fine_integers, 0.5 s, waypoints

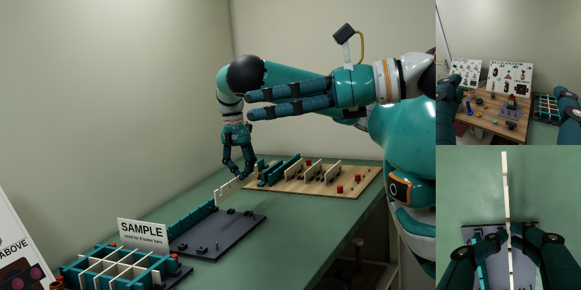R 326 -529 921, -2 2 -100, -65 76 3, 0, tips 0 -8 145, 12 8 146, -12 8 146. L 512 169 1260, 86 -50 -7, -51 -86 -8, 126, tips 0 75 145, 12 -74 147, -12 -74 147. Base. Camera 789 851 1394, -27 -93 -25, -94 31 -11
32566,-52855,92146,10757,-29340,-383,0,0,-770,14452,1151,821,14602,-1152,828,14583,51211,16937,126002,20033,-6303,19128,12610,0,7515,14544,1151,-7408,14653,-1152,-7408,14653,0,0,0

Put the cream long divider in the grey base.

43699,-45969,91028,10794,-29400,-584,0,0,1481,13094,1152,-975,13769,-1152,-962,13658,51187,16935,126028,20017,-6310,19126,12610,0,7516,14543,1152,-7410,14652,-1152,-7410,14652,-4,-1,0
